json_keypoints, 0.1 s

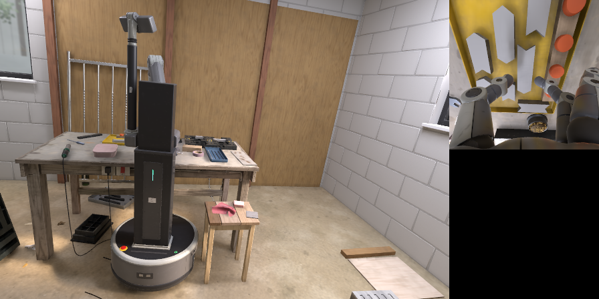R 516 178 65, 0 0 -100, 99 14 0, 42, tips 0 -34 176, 30 119 162, 0 32 178, -30 124 157. Base. Camera -1557 -324 600, 96 -6 -28, -3 -99 11
{"arm": {"points": [516.0, 177.9, 185.0, 484.7, 173.5, 65.1, 546.3, 182.3, 64.8], "thumb": [0.0, -33.8, 175.6], "index": [30.3, 118.8, 162.1], "middle": [0.0, 31.7, 178.3], "ring": [-30.3, 124.5, 157.2]}, "base": [0.0, 0.0, 0.000]}

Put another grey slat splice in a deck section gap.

{"arm": {"points": [517.0, 177.6, 185.0, 485.6, 173.3, 65.1, 547.3, 182.1, 64.9], "thumb": [0.0, -33.6, 175.5], "index": [30.3, 124.3, 156.5], "middle": [0.0, 31.1, 178.2], "ring": [-30.3, 124.5, 157.4]}}
